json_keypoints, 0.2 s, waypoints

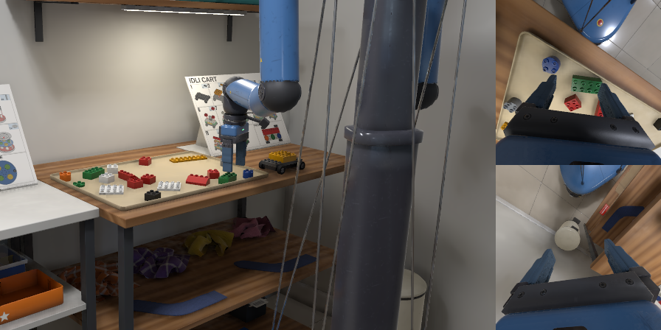R 325 -303 145, 0 0 -100, 34 94 0, 94. L 319 211 55, -1 -1 -100, -72 70 0, 79. Base. Camera -1282 786 487, 90 -35 -25, -35 -94 4
{"right": {"points": [325.1, -303.6, 265.3, 305.8, -357.1, 145.2, 344.2, -249.7, 145.3]}, "left": {"points": [319.8, 211.9, 175.0, 283.6, 245.5, 54.9, 354.7, 176.1, 55.1]}, "base": [0.0, 0.0, 0.000]}

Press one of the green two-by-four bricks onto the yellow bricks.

{"right": {"points": [325.5, -303.7, 264.9, 306.2, -357.2, 144.9, 344.6, -249.9, 145.0]}, "left": {"points": [312.6, 227.7, 170.7, 276.2, 261.2, 50.6, 349.1, 193.6, 50.8]}, "base": [-0.1, 0.0, 0.000]}
